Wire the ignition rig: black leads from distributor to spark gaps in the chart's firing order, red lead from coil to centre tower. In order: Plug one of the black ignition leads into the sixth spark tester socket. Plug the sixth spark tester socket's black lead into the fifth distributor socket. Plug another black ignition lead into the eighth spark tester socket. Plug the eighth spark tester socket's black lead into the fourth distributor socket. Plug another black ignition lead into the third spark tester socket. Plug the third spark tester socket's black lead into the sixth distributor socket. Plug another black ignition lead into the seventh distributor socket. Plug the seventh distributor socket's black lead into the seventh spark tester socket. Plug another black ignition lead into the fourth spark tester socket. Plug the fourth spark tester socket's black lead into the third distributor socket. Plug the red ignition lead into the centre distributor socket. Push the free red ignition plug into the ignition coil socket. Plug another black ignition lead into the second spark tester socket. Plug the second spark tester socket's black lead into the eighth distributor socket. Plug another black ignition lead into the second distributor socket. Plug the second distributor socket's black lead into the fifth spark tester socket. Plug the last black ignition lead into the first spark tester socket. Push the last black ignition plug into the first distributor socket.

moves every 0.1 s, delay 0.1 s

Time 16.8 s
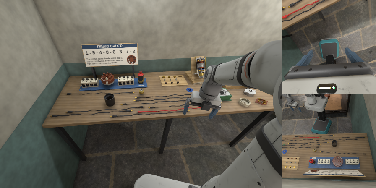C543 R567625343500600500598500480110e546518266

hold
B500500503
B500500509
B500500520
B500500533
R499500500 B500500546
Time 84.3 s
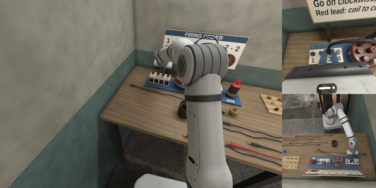C543 R538620441521576561595500468013e536541319

hold
R500501500
R500505501501499500500
R500509502
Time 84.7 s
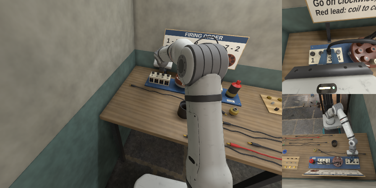C543 R538621441521576561595500468013e536541319

R501512501
R500512500
R500507500
hold
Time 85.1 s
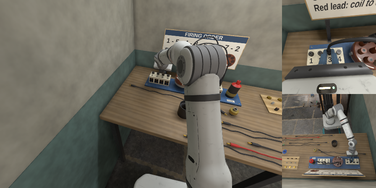C543 R538625442521575563595500469013e536543320

R499503499499500501500
hold
R499505500
R500512501
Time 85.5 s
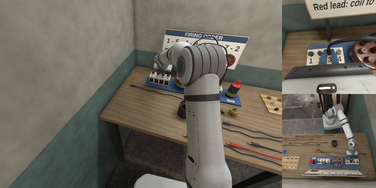C543 R538625442520575563595501469013e536543321

R500520503
R500524504
R500527504
R501527504
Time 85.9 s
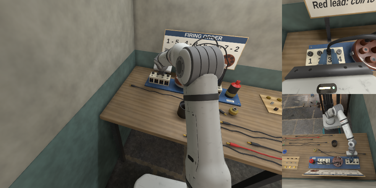C543 R538627443521574564595501469013e536544323

R500523503
R499510500
R498500498
R498498497
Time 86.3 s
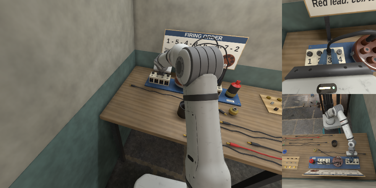C543 R538628442521574564595501469013e536544322

R498497497
hold
hold
R498497497500500500510
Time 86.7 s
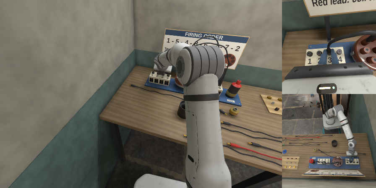C543 R538628442520575563595500469013e536543321

R498497497500500500506
hold
hold
R500499498
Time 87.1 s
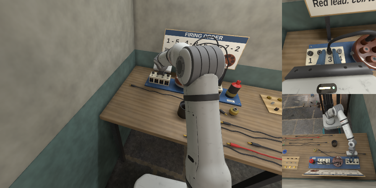C543 R538627441520575563595500469019e536543321

R497492490
R495485480498499500506
R501484474492496499500
R509489471486493498500
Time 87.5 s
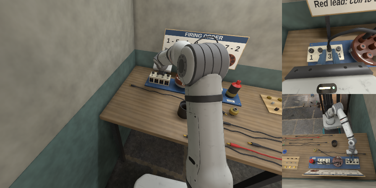C543 R537623436520577561595499470019e536538315

R516494468484491497500
R519496466483491497500
R523496466483491497500
R526497466483491497500
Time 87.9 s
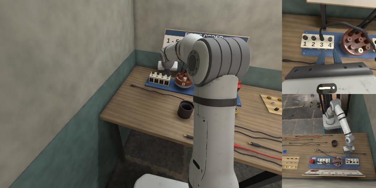C543 R543620423517587546598491482025e539534310

R529499465483491497500
R530499466483491497500
R531500466483491496500
R532500466483491496500
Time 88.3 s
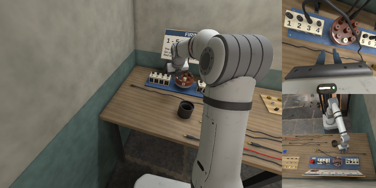C543 R556619407516596523599483502025e545531305

R534501467483491497500
R534502468483491497500
R534503470484491496500
R535503471484491496500
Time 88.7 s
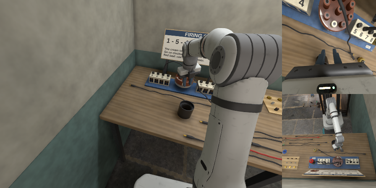C543 R571620393519598502596481520025e550531305

R536505474483492497500
R533506478484492497500
R519504488491495498500
R506501496
